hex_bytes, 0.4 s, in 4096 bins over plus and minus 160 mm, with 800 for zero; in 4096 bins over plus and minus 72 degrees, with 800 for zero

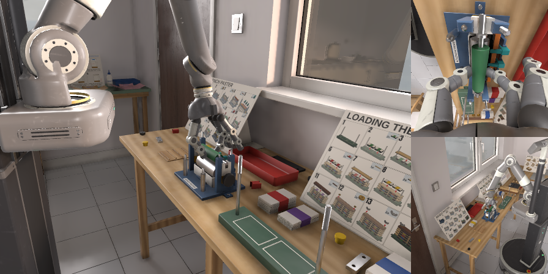R 20 351 899, 13 98 -14, 87 -5 49, 25, tips 0 -26 175, 30 99 175, 0 22 178, -30 99 175. Base. Camera 463, 0 32 95, 100 -2 0

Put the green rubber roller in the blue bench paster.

8177F887E800800800EF8800800800800800800800800800800800800800800800
